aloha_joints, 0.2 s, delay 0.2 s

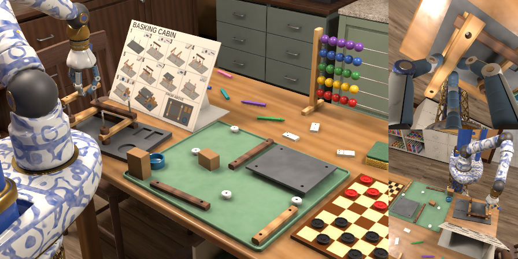R joints -63 49 -58 105 55 57 83, 487 185 135, 0 6 -100, -21 -98 -6, 21, tips 0 -25 147, 11 8 146, -15 9 145. Torso joints 532. Base. Camera -786 -801 840, 79 37 -48, 41 -91 -4
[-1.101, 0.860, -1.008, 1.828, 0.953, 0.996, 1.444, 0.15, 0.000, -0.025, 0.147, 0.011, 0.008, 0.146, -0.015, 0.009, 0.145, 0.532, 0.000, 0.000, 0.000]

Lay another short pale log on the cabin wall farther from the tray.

[-1.094, 0.868, -0.997, 1.832, 0.964, 0.983, 1.435, 0.04, 0.000, -0.016, 0.144, 0.009, 0.001, 0.144, -0.016, 0.005, 0.144, 0.532, 0.000, 0.000, 0.000]
